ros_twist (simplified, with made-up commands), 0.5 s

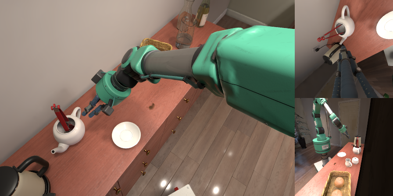R 613 216 287, 19 59 -78, 25 -80 -55, 15. Camera 210 218 930, 47 -30 -83, -46 -89 6

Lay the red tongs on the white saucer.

twist: {linear: {x: -0.042, y: -0.088, z: -0.159}, angular: {x: -0.43, y: 0.09, z: -0.05}}
gripper: {position: 0.015}
